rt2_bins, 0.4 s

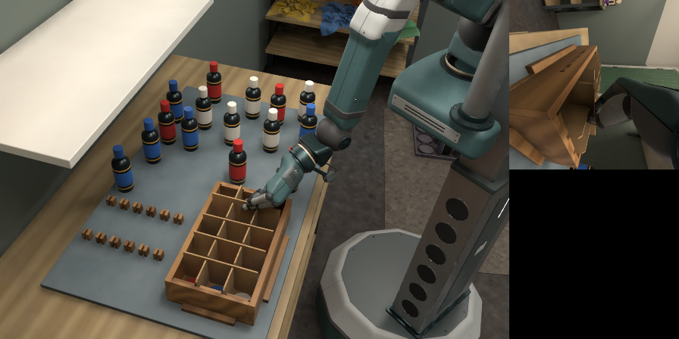R 148 594 902, 55 51 -66, -56 81 16, 0, tips 15 40 124, 16 53 126, 6 45 63. Base. Camera -409 1058 1690, 55 -47 -69, -62 -78 4

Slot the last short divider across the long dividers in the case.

0 128 128 122 128 128 128 255 128 128 128 128 128 128 128 128 128 128 128 128
